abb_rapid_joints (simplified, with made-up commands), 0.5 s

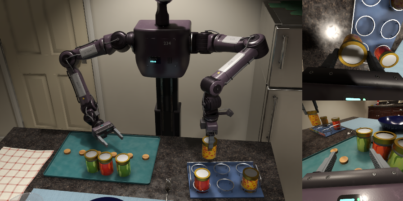R joints 32 75 -102 101 38 28 -124, 405 -220 93, 63 75 -21, 77 -64 0, 85. L joints 110 51 -127 107 -66 6 -117, 456 259 167, 0 0 -100, 99 16 0, 69. Torso joints 920. Base. Camera 1720 225 1101, -85 -16 -49, -16 99 -4
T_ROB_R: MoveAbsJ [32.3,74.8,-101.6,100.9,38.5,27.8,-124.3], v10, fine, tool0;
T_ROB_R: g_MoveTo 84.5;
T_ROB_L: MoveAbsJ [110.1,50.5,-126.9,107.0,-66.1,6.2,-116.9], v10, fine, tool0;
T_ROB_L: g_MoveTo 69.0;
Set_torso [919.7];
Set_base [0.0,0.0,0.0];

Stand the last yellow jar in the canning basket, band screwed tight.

T_ROB_R: MoveAbsJ [32.2,72.6,-96.0,78.1,42.8,43.2,-107.6], v300, fine, tool0;
T_ROB_R: g_MoveTo 77.5;
T_ROB_L: MoveAbsJ [110.9,63.3,-128.8,93.4,-69.8,7.9,-141.7], v300, fine, tool0;
T_ROB_L: g_MoveTo 55.5;
